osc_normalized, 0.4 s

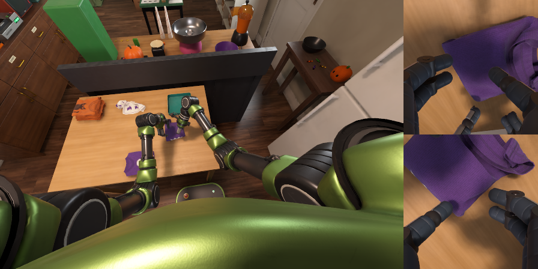R 549 63 85, 18 19 -96, 86 -51 6, 41, tips 0 -30 145, 12 29 147, -12 29 147. L 542 162 85, -5 -12 -99, 93 -36 0, 41, tips 0 30 146, 12 -29 147, -12 -29 147. Base. Camera 95 -8 882, 43 -6 -90, -15 -99 0

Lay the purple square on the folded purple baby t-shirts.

[-0.037, 0.004, -0.001, 0.000, 0.000, 0.000, 0.35, 0.000, 0.000, 0.000, 0.000, 0.000, 0.000, 0.000, 0.000, 0.000, -0.042, -0.002, -0.007, 0.000, 0.000, 0.000, 0.35, 0.000, 0.000, 0.000, 0.000, 0.000, 0.000, 0.000, 0.000, 0.000, 0.000, 0.000, 0.000]
